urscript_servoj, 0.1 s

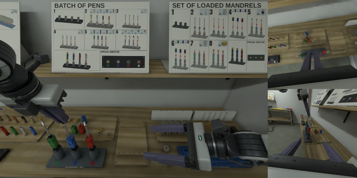R joints 114 52 -143 121 -131 -19 30, 422 -35 1000, 23 91 -34, 97 -25 0, 100. L joints 121 66 -103 126 90 -85 62, 441 277 1065, 37 2 -93, 6 -100 0, 12. Torso joints 374. Base. Head 4 31. Camera 160 6 1366, 85 6 -52, 7 -100 0
servoj([1.9965, 0.9088, -2.5026, 2.1199, -2.2785, -0.3401, 0.5315]) # right
rq_move(56) # right
servoj([2.1185, 1.1544, -1.8000, 2.1927, 1.5657, -1.4888, 1.0902]) # left
rq_move(232) # left
set_torso([0.374])
set_base([0.000, 0.000, 0.0000])
set_head([0.0719, 0.5419])

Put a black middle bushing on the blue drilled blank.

servoj([1.9927, 0.9094, -2.5014, 2.1190, -2.2786, -0.3403, 0.5287]) # right
servoj([2.0726, 1.1695, -1.8639, 2.2315, 1.4804, -1.4176, 1.1232]) # left
rq_move(255) # left
set_torso([0.375])
